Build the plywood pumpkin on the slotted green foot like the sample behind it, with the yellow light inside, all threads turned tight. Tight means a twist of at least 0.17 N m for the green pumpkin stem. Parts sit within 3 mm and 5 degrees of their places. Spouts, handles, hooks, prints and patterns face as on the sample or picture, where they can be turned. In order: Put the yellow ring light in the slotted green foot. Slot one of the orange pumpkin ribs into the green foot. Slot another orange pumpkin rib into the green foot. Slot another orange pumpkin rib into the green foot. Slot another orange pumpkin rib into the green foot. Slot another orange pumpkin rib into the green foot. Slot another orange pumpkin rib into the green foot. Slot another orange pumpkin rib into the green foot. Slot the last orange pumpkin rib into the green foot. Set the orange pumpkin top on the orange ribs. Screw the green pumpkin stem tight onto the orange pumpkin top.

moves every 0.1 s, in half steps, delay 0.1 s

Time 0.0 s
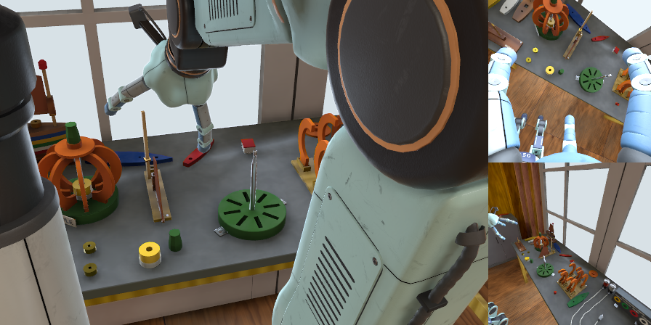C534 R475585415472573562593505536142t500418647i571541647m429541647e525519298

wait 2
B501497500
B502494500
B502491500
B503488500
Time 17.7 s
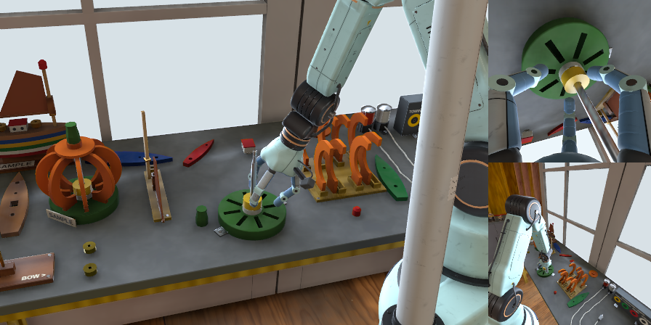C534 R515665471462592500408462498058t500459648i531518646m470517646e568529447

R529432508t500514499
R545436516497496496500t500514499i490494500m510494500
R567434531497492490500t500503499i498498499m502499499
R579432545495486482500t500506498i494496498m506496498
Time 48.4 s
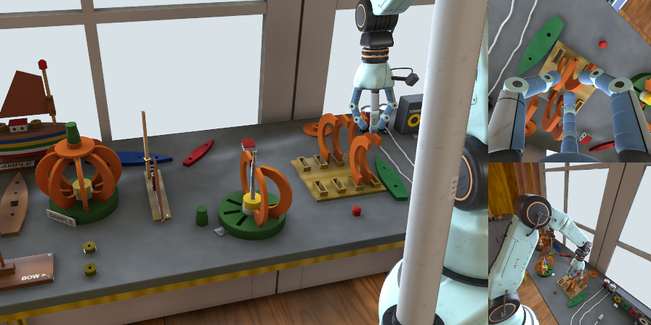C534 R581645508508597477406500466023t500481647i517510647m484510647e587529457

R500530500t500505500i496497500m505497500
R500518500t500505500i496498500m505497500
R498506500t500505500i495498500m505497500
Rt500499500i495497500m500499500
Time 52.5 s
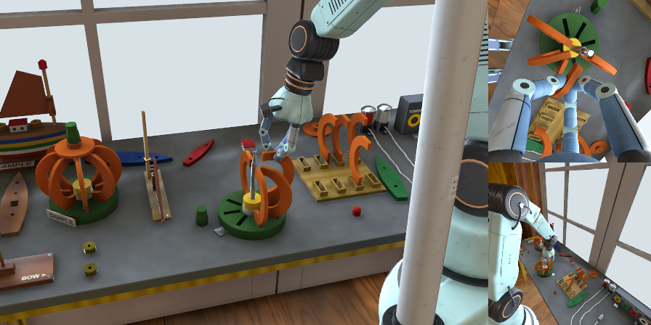C534 R521645476476597492468500595003t500487645i504505645m494505643e579523438

R500512500
R500512498502498500500
R497510496
R497510496502500500500t500529480
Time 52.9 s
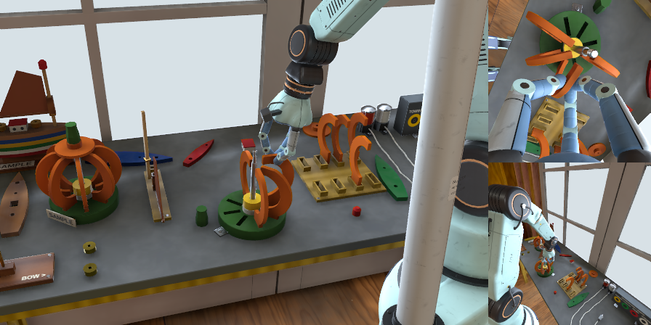C534 R521647476477597493467499594003t500487645i504505645m494505643e578523439

R500510498
R500512500502500500500
R500512500
R500512500
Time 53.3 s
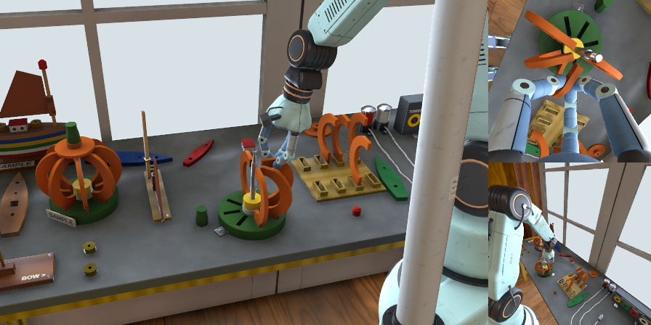C534 R521649476477597494467498594003t500487645i504505645m494505643e577524440

R500510500
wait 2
Rt500520488i476484479m522486482
R498502502t500505498i494496496m506496497
Rt500498500i501501500m499501500
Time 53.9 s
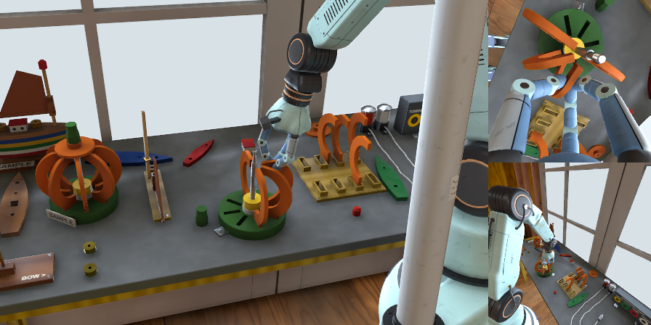C534 R521650476477597494467498594004t500486645i504506645m494505644e576524440

R500502500t500497500i503502500m497502500
Rt500494500i507503500m494503500
Rt500493500i510504500m493503501
Rt500494501i510503501m493503502
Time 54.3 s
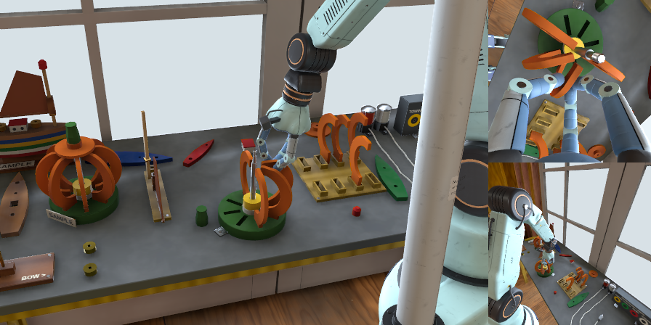C534 R521650476477597494467498594013t500481646i509508646m490507644e576524440

Rt500500501i507502501m494502502
R500498500
R502488500t500502500
R506476501500502500500t500499500i503501500m497501501
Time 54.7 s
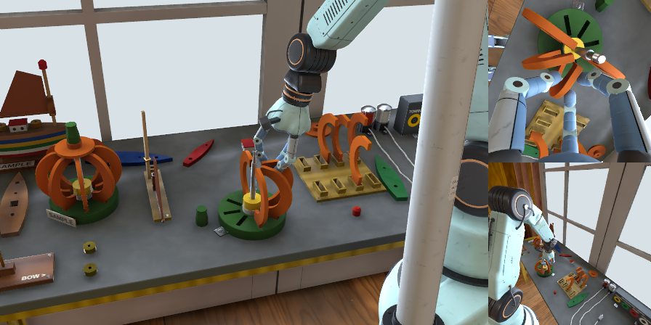C534 R521650476477597494467498594024t500479647i517511646m483510646e577524440

R513468506498506498500
R522464511495512497500
R537464519491526491500m499501500
R555462528486542488500
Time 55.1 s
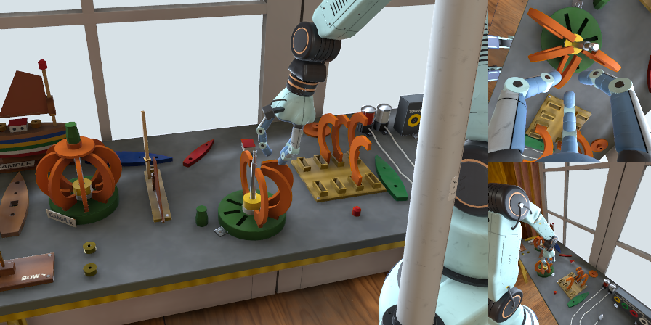C534 R525643478478597493474501597028t500478647i520511646m481511647e582521436

R571464540484558484500
R584466547481570479500
R588474548482574476500
R588484550484574474500
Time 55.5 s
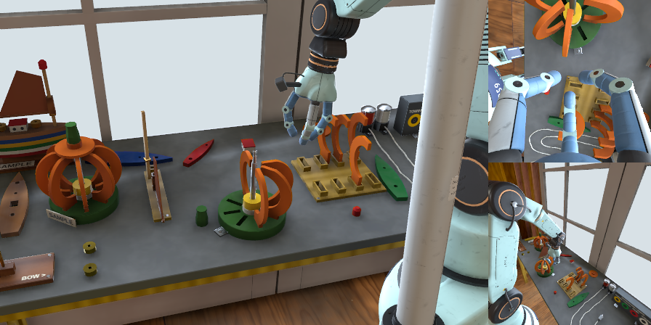C534 R541635486486598488519514597029t500478647i520512646m481511647e586520435

R590496550486578472500
R587508546488576471500
R585518544490574471500
R585524544491574469500
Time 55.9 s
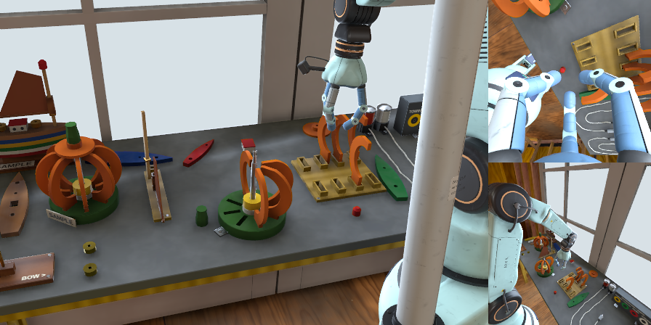C534 R561635496497598482571515569029t500478647i520512646m481511647e587522442

R574528538494564473500
R559528532497552476500
R535524519498532484500
R518520510499516492500
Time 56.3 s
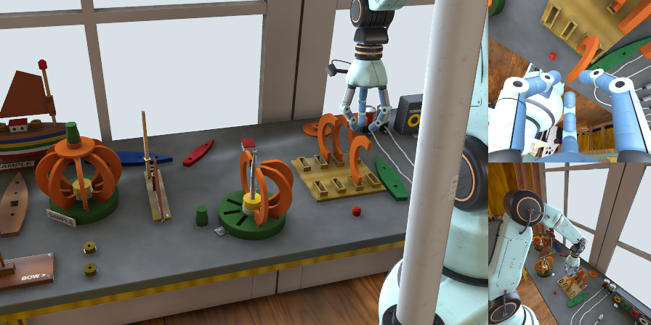C534 R576641503506597476596502529029t500478647i520512646m481511647e587526452

R507512503
hold
R500500500502500500500
hold
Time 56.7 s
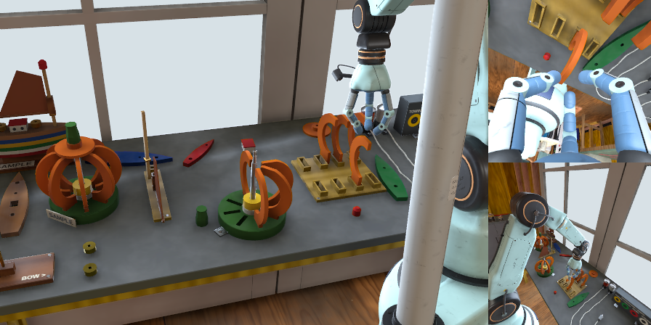C534 R577642504506597477596500527029t500478647i520512646m481511647e587527453

R500502500t500505500i496498500m504498500
R500514498
R502528498500500498500t500505500i496498500m504498500
R502534498t500505500i496497500m504497500
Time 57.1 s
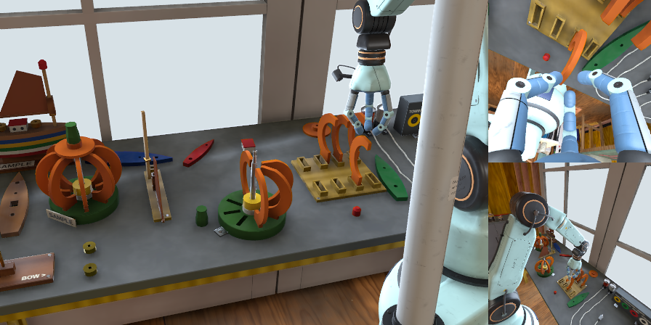C534 R577644503506597477596500527022t500482647i517510646m484510647e586527454

R500530498t500505500i496497500m504497500
R500520498t500505500i496497500m504497500
Rt500499500i500499500m505497500
Ri501500500m505497500
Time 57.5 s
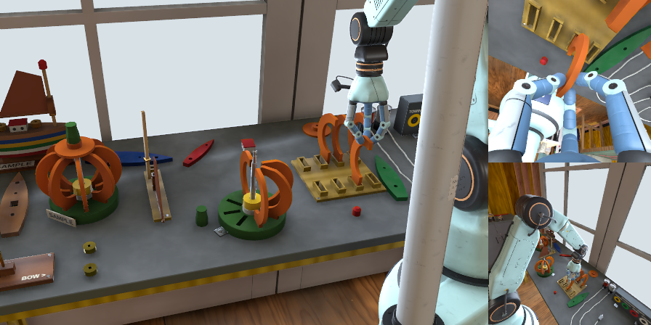C534 R577649503507597477596499527014t500486647i513508647m487508647e586529456

Rt500499499m506496499
Rm506496499
R500500502t500507497i493496496m508495495
Rt500520490i477487485m522487483
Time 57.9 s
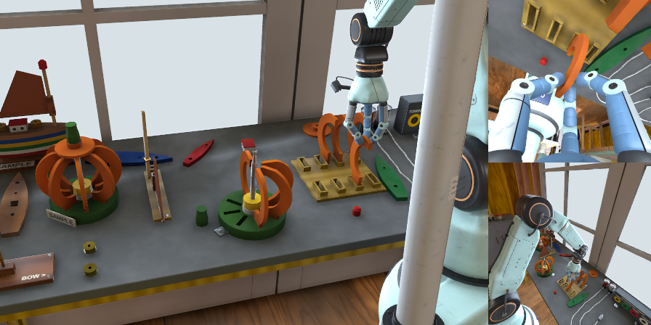C534 R577649503507597477596499527012t500484647i514508647m492506648e586529456

R500500500t500530481i467481472m532480469
R500498500t500532478i469481472m532477466
R500488500i471481473
R500474500i472481473m530477467
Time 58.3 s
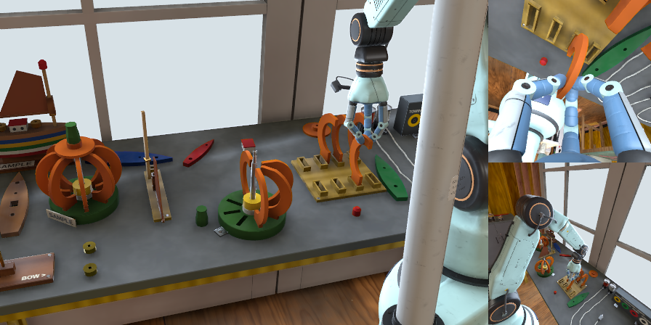C534 R577648503507597477596500527003t500487645i506506643m496506645e586528456

R493460497500496502500
R483450492500488502500i470481471m529476468
R463438485503472506500
R442426478505458507500
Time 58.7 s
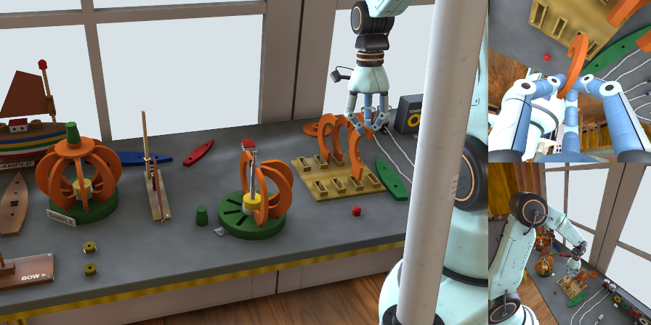C534 R575640502507597478594501533003t500487645i506506643m496506645e586525448

R423422473505450509500
R411424470505446509500
R405432471505446507500
R398436468505444507500
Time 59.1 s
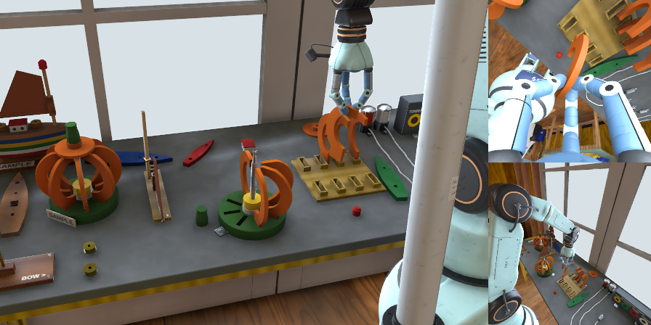C534 R555622496508599487572503570003t500487645i506506643m496506645e586521436

R396446467505444507500m528475468
R392452465505444505500
R391464461503446504500
R389472459505446503500
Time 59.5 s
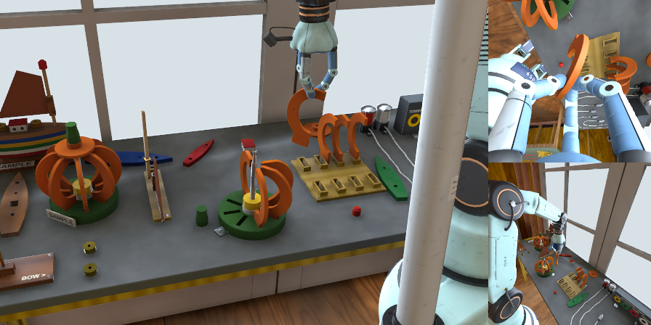C534 R532611489509599494537502593003t500487645i506506643m496505645e583520434

R388482456505444503500
R390494449504438501500
R395512443504434499500
R402530437506428497500t501530478m527474468
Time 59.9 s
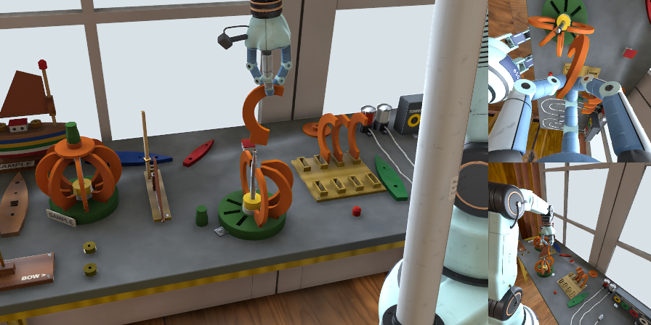C534 R508609478510599503492498600003t500487645i506506643m496505645e574523434

R422556437507422495500
R451576440507420495500
R486594447505420491500
R514602458505424489500
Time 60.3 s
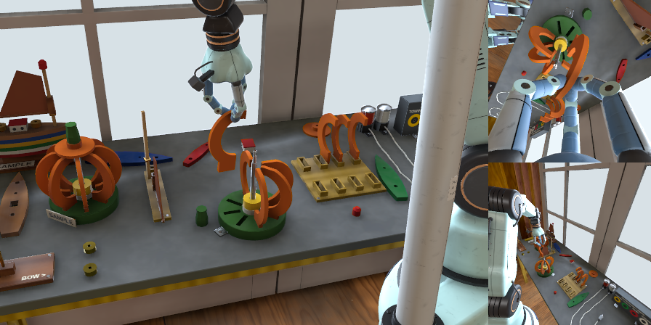C534 R496622467511599513443495582003t500487645i506506643m496505645e564526433

R530592473503440492500
R536574485503456493500t501530478m527473469
R527554492501474494500
R514534496501488496500
